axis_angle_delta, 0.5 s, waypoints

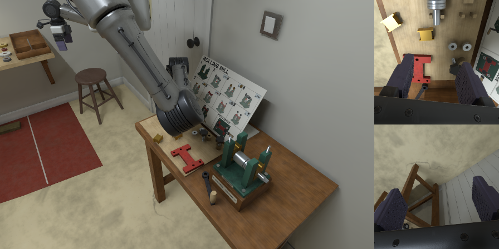R 392 -400 289, 0 0 -100, 0 -100 0, 94. L -174 46 184, 0 0 -100, -95 -31 0, 61. Base. Camera -116 827 767, -9 -73 -67, -99 11 0

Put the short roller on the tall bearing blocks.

right position: 0.0 0.0 0.0
left position: 4.2 -7.4 -8.8; rotation: -0.01 0.00 1.00 11.3
base: 0.0 0.0 0.0
